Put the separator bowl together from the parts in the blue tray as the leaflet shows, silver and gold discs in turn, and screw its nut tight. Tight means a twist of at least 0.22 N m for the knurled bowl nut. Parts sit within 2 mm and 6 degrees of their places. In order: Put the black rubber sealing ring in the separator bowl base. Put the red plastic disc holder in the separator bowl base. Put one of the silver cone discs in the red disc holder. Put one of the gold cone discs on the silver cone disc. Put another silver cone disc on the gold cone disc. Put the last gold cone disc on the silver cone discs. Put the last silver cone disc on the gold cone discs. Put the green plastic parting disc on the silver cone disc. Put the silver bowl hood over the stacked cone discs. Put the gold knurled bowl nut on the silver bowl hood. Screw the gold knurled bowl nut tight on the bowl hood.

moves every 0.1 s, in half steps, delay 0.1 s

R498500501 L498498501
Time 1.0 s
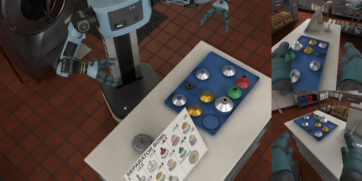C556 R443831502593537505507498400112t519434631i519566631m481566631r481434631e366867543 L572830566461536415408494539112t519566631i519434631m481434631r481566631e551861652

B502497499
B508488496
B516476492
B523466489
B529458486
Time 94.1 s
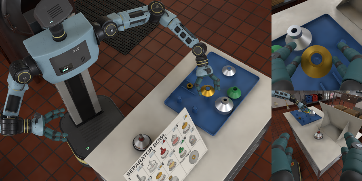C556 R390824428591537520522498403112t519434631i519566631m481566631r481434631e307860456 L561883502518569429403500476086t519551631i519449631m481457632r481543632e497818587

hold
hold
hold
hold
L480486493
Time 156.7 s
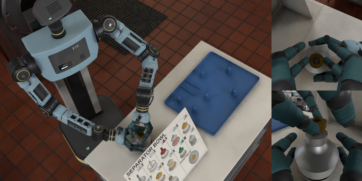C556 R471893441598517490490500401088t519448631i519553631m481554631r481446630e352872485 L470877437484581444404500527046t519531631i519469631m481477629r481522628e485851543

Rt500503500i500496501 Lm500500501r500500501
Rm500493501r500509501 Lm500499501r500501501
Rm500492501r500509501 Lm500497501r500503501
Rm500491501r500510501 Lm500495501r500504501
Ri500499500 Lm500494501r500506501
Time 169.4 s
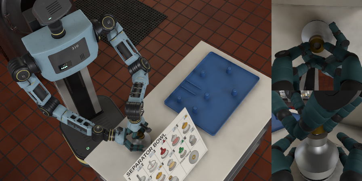C556 R471893441598517490490500401084t519450631i519550631m481552631r481448631e352872485 L468880444500600500429500429025t519521630i519480631m481494626r481505626e474845517

L519500508501638502500t500485495i500526489m500509496r500491495e536472511
L521500504500640500500t500487496i500524491m500507497r500493497e530470507
L520500500500640500500i500523491m500506497r500494497
L519502496500640500500t499488497i500521492m500505498r500495498
L518500491500638500500t499489497i500520493m500504498r500496498
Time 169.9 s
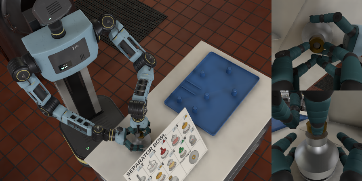C556 R471893441598517490490500401084t519450631i519550631m481552631r481448631e352872485 L472880445500600500402500519026t519521630i519479631m481494626r481505626e481840520

L516500488500638500500r500497498
L514500485500640500500t500490497i500518494m500503499r500498499
L510500483500640500500m500502499
L506502481500640500500t500491497i500517494r500498499
L502500479499640498500
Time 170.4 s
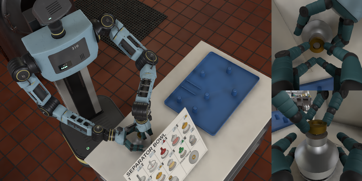C556 R471893441598517490490500401084t519450631i519550631m481552631r481447631e352872485 L475880442500600500462500593026t518521630i519479631m481493627r481506627e483835518

L497500480499640498500
L493500480499640498500t500490497i500519493r500497498
L488500481499640498500t500488497i500521493m500505498r500495498e494474479
L485500484499640498500i500522492r500494498
L482500489499640498500m500506497r500494497
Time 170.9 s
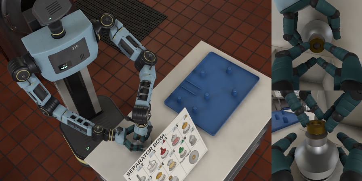C556 R471893441598517490490500401084t519450631i519550631m481552631r481447631e352872485 L475880438499600500557500582026t519521630i519479631m481493627r481506627e482830514

L478500491499640498500i500521492m500505498r500495498
L478502497500640500500t500490497i500519493m500503498r500497498
L477500500500640500500t500491497i500517494m500502499r500499499
L478500504500640500500t500492498i500516495m500501500
L479500508499640498500r500499500
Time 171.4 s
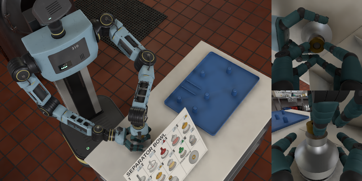C556 R471893441598517490490500401084t519450631i519550631m481552631r481447631e352872485 L471880436500600500600500496026t519521630i519479631m481493627r481506627e481827512

L480500513499638498500t500491497i500518494m500502499r500498499
L482502516500638500500e512490509
L486502518500640500500e514488509
L490500520500634500500
L492500516500596500500t500490498i500519493m500503499r500497499
